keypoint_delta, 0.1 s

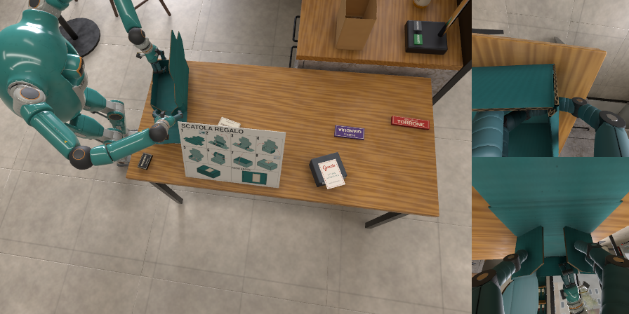R -424 1309 691, -4 67 74, -100 -1 -4, 82, tips 0 -45 146, 12 45 147, -12 63 147. L -476 1330 962, 24 97 -3, 8 1 100, 11, tips 0 16 128, 12 -14 130, -12 -11 130. Base. Camera 1364, -8 94 33, 100 8 0

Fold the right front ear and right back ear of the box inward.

R500501505496499500505499501t500502500i500499500m500497500 L500501499499501489500501510t500488495i500508496m500517486 B500500500
